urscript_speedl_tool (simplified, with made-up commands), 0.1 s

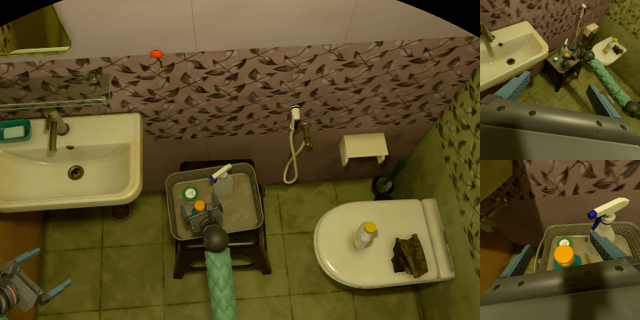R -132 1738 601, -35 47 81, 92 0 39, 110. L -476 1296 265, 47 64 61, 75 7 -65, 110. Camera 2414, 1 91 41, 100 -1 0

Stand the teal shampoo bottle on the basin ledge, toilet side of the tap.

right: speedl(in_tool([-0.048, 0.002, 0.009, 0.00, 0.00, 0.00]), a=5)
right: rq_move(0)
left: speedl(in_tool([0.000, 0.000, 0.000, 0.00, 0.00, 0.00]), a=5)
left: rq_move(0)
